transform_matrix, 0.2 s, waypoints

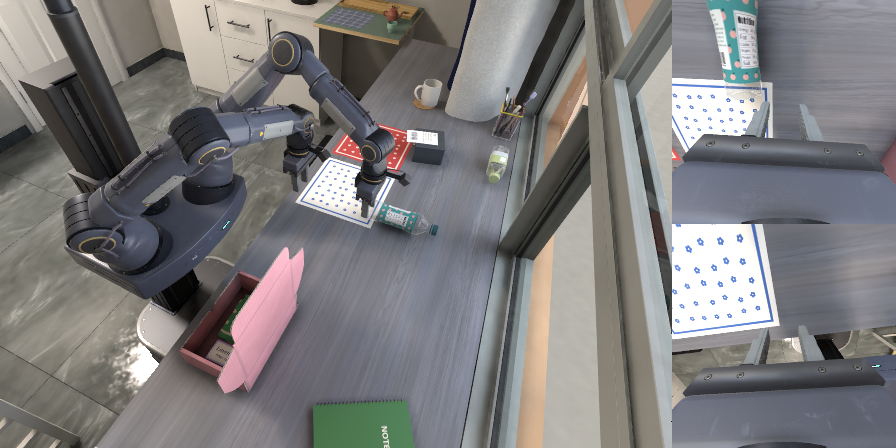R 324 261 112, 0 0 -100, -1 -100 0, 41. L 552 258 113, 0 1 -100, 0 -100 -1, 40. Base. Camera 773 -468 891, -27 61 -75, 90 44 4
right matrix: 1.000 -0.005 -0.005 0.324 -0.005 -1.000 -0.004 0.261 -0.005 0.004 -1.000 0.112; gripper: 0.041
left matrix: 1.000 0.001 -0.001 0.552 0.001 -1.000 0.005 0.258 -0.001 -0.005 -1.000 0.113; gripper: 0.040
base: 0.000 0.000 0.000

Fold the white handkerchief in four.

right matrix: 1.000 -0.005 -0.005 0.324 -0.005 -1.000 -0.009 0.263 -0.005 0.009 -1.000 0.111
left matrix: 1.000 0.001 -0.002 0.553 0.001 -1.000 0.001 0.261 -0.002 -0.001 -1.000 0.112
base: -0.001 0.051 0.018
